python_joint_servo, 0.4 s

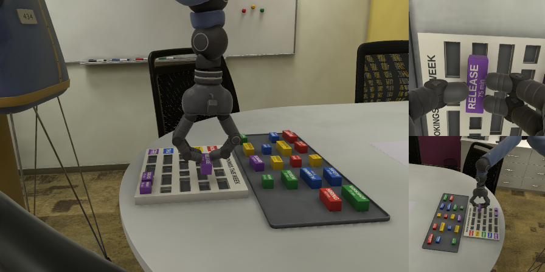R joints 107 51 -122 114 -70 6 -35, 663 -331 75, -6 1 -100, -99 -9 6, 17, tips 0 -21 159, 15 18 160, -15 18 160. Torso joints 638. Base. Camera 691 -1073 359, -4 96 -29, 100 3 -3
arm.servo_j([1.871, 0.886, -2.127, 1.987, -1.226, 0.100, -0.608])
arm.gripper.move(0.017)
arm.move_thumb(0.000, -0.021, 0.159)
arm.move_index(0.015, 0.018, 0.160)
arm.move_middle(-0.015, 0.018, 0.160)
torso.move(0.638)
base.move(0.000, 0.000, 0.000)

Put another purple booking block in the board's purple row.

arm.servo_j([1.867, 0.891, -2.112, 2.189, -1.236, 0.072, -0.429])
arm.gripper.move(0.002)
arm.move_thumb(0.000, -0.018, 0.157)
arm.move_index(0.015, 0.017, 0.159)
arm.move_middle(-0.015, 0.016, 0.159)
torso.move(0.637)
